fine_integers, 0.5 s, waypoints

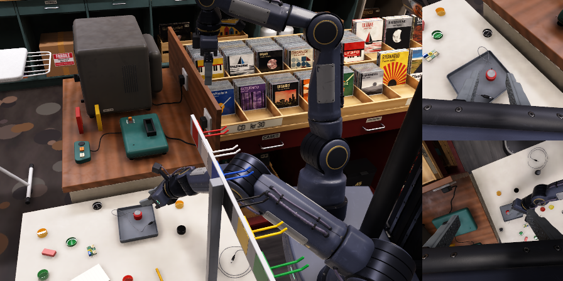R 401 -384 541, 0 0 -100, 0 100 0, 110. L 595 -266 129, 66 -35 -67, -47 -88 0, 44. Base. Camera 445 637 1052, -5 -80 -60, -100 4 3
40093,-38363,54121,0,-31401,-16,11000,59502,-26608,12936,26202,-6479,11704,4364,0,0,0

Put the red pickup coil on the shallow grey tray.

done
